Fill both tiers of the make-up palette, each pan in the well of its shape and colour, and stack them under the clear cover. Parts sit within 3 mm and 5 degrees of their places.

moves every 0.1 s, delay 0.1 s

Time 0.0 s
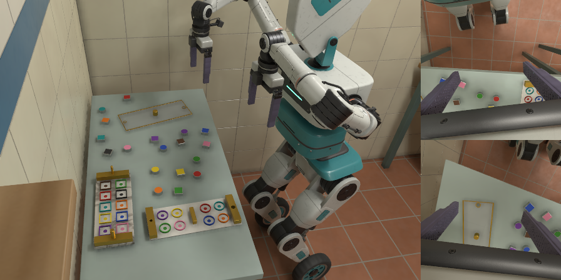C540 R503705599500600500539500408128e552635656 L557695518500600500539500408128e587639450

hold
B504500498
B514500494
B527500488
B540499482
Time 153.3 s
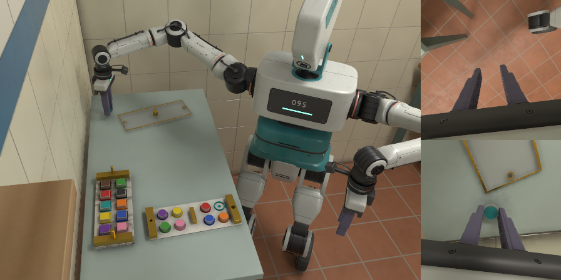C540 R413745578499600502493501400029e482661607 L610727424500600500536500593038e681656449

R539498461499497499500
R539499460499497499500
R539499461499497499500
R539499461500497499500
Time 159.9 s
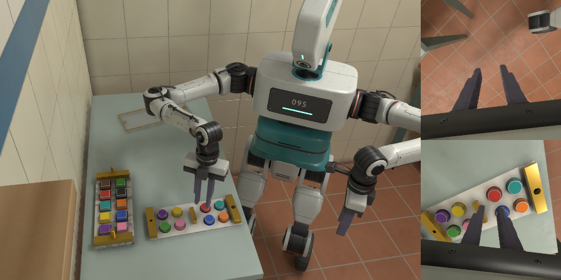C540 R507739454497599488597500474026e467687523 L610727424500600500536500593038e681656449

R492502495498483500500
R492502495498483500500
R492502495498483500500
R493502496498483500500
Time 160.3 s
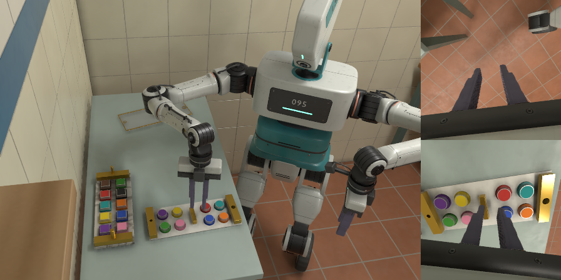C540 R504740452500599485600500500026e466688526 L610727424500600500536500593038e681656449

R494502496498485500500
R495503497499488500500
R497503498499492500500
R498503499499496500500
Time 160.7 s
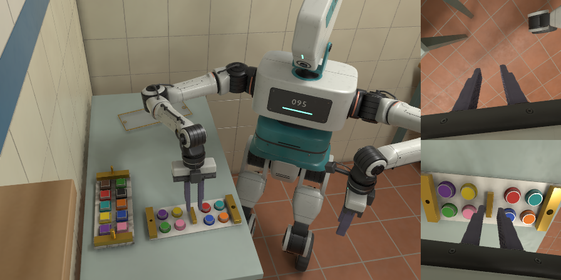C540 R501742450504599484598500521026e465689528 L610727424500600500536500593038e681656449

hold
hold
hold
R500510500
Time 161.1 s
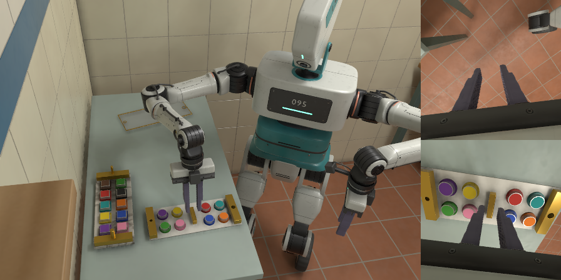C540 R501742450504598483597500523026e465689528 L610727424500600500536500593038e681656449

R500518499
R500518500500499500500
R499513500
R500507500
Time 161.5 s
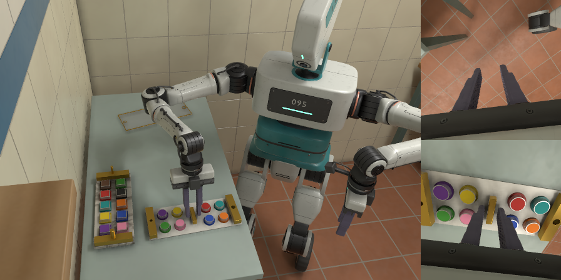C540 R501749450504598483597500524026e465692529 L610727424500600500536500593038e681656449

hold
hold
R500500500500500500474
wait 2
R500501500
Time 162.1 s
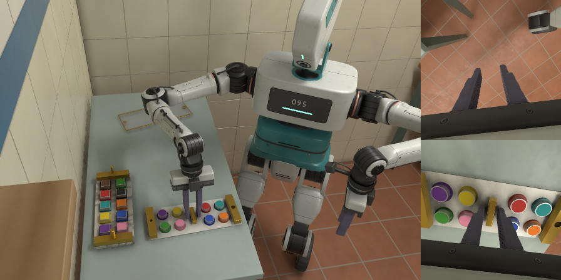C540 R501750450504598483597500524022e465692529 L610727424500600500536500593038e681656449

hold
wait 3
R500496500
R499491500500501500500
R494483500500504500500
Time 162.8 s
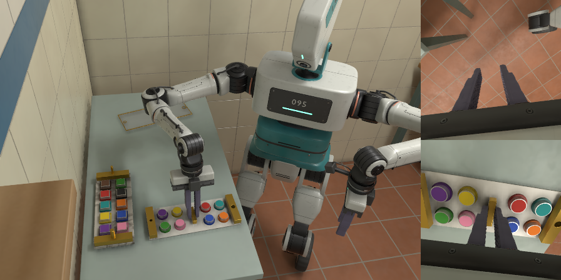C540 R501749450504599484597500523014e465692528 L610727424500600500536500593038e681656449

R489478500500508500500
R482479501500512500500
R478483501500515500500e496489507
R476486502499517500500
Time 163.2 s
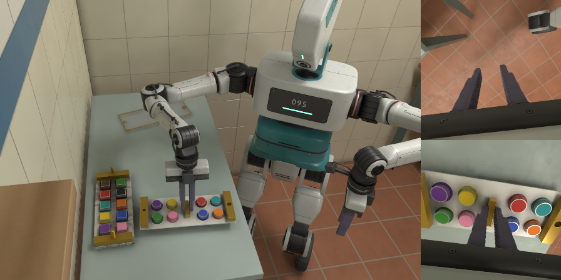C540 R494741451501599483600500506014e464688530 L610727424500600500536500593038e681656449

R475488502499518501500
R474489501500518501500
R475491501500518500500
R475492502500518500500
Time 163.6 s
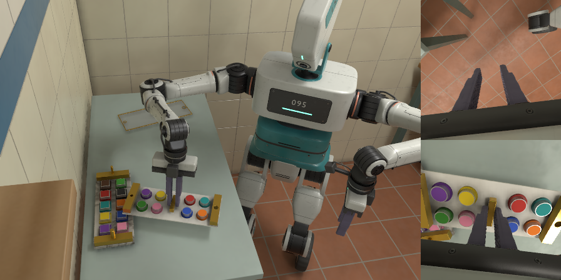C540 R483736452496599483598500478014e463686533 L610727424500600500536500593038e681656449

R474491503500517500500
R474491502500517500500
R475492502499518501500
R475492502500518501500
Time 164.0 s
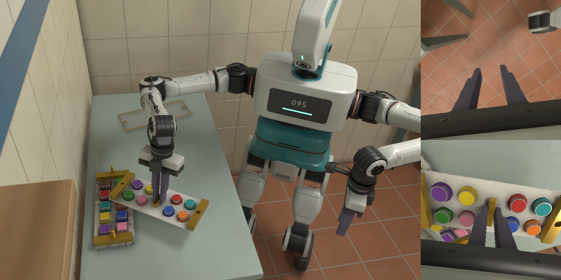C540 R471733453492598485588500453014e463685535 L610727424500600500536500593038e681656449

R475492502500517500500
R475492502500517500500
R474493503500518501500
R475493503500518501500
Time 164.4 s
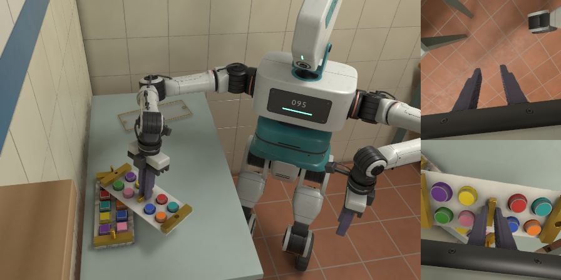C540 R460731454488599488572500431014e463684535 L610727424500600500536500593038e681656449

R475493502499518500500
R475493502499518500500e500495498
R475493503500517501500e500494497
R476494503500517501500e502495495
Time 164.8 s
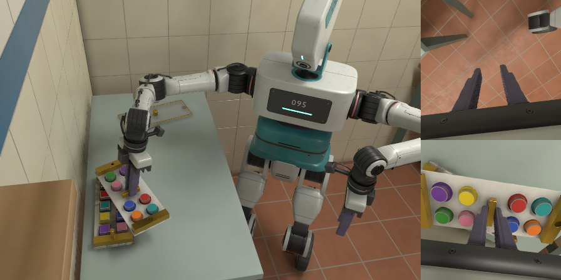C540 R449728456485599492550500414014e463682534 L610727424500600500536500593038e681656449

R476495502500517500500e502496494
R478496502500516500500e502498494
R481497502500514501500e502497495 Le499499500
R484501502500511501500
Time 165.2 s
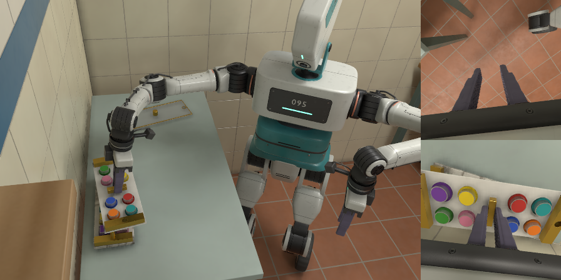C540 R439727457483599496527500404014e464681531 L610727424500600500536500593038e681656449

R488504501500509500500
R493506501500505500500
R498506500
hold
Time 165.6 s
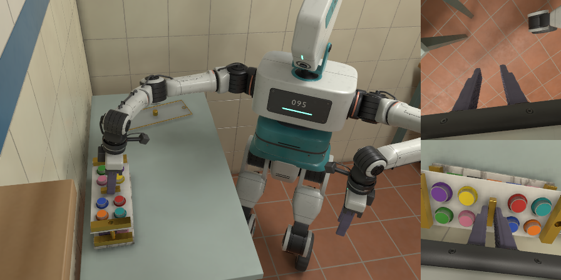C540 R435730457483599497519500402014e464682530 L610727424500600500536500593038e681656449

R500500500
hold
R500499501500501500500
hold
hold
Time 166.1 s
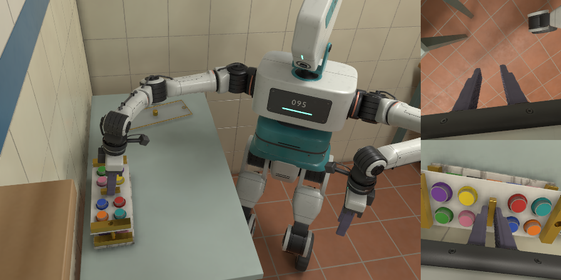C540 R435730457483599497519500402014e464682530 L610727424500600500536500593038e681656449

R501500500
R501503500499500500500
R501504500
R500504500
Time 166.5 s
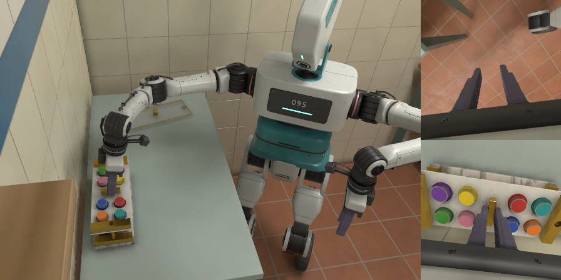C540 R435732457483598496519500402014e464683531 L610727424500600500536500593038e681656449

R500504500
R501505500
hold
hold
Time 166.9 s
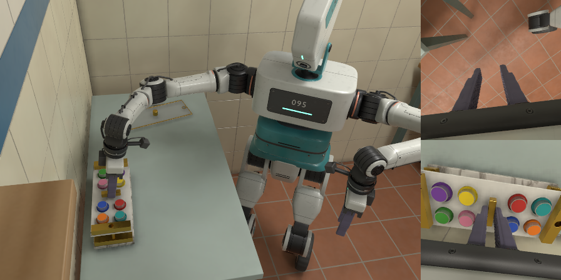C540 R436734457483598496519500402014e464684532 L610727424500600500536500593038e681656449

R500498500
hold
R500499500
R500504500
R500510500
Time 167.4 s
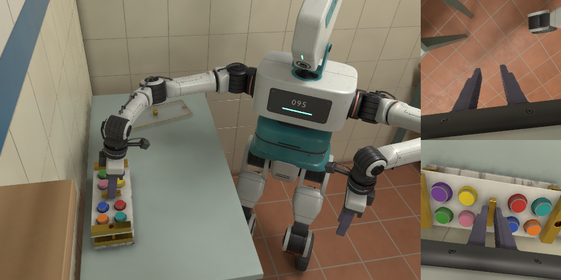C540 R436735457483598496519500402014e464684532 L610727424500600500536500593038e681656449

R500513500
R500513500
R500510500
R500506501
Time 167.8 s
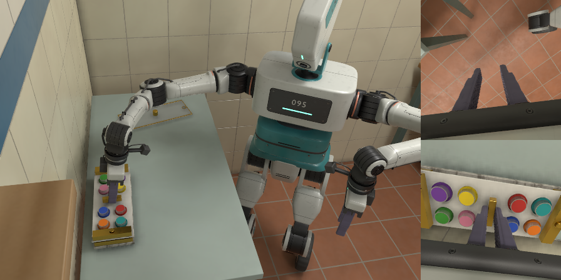C540 R435741457483599496519500402014e463686532 L610727424500600500536500593038e681656449

hold
hold
R500499500
hold
R500500500500500500510
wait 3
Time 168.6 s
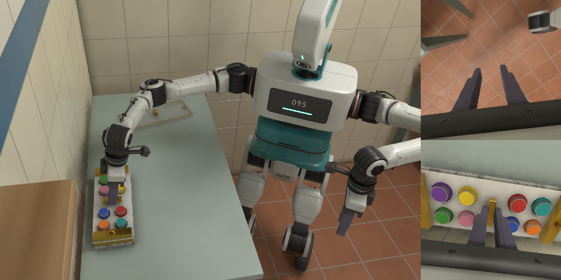C540 R435742457483598496519500402014e463686532 L610727424500600500536500593038e681656449

hold
hold
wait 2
R500492500
R501482503500498500500
